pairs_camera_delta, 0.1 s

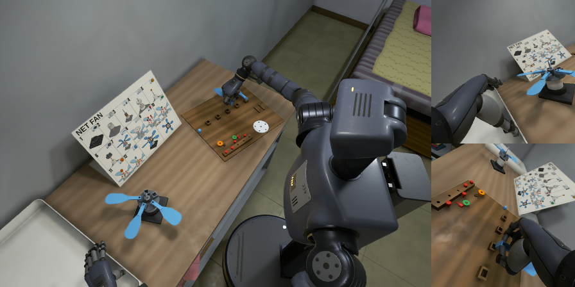R 77 -211 1378, -5 57 82, -79 47 -38, 2, tips 18 34 106, 19 58 108, 7 45 63, -10 42 56, -22 42 51. L -337 374 862, -14 1 99, 58 81 8, 96, tips 15 12 123, 21 -106 124, 4 -106 125, -13 -107 122, -28 -104 102. Base. Camera 1088, 5 -57 -82

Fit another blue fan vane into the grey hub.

R: position x=-35 y=+24 z=-32 rotation rx=-0.4 ry=+1.7 rz=+0.6 grip=-2 thumb thumb_x=+1 thumb_y=+8 thumb_z=-5 index index_x=+2 index_y=-11 index_z=-6 middle middle_x=+0 middle_y=+0 middle_z=+0 ring ring_x=-1 ring_y=+0 ring_z=+0 little little_x=+0 little_y=+0 little_z=+0 | L: position x=+0 y=+0 z=+0 | base forward=+0 left=+0 turn_left=+0.0
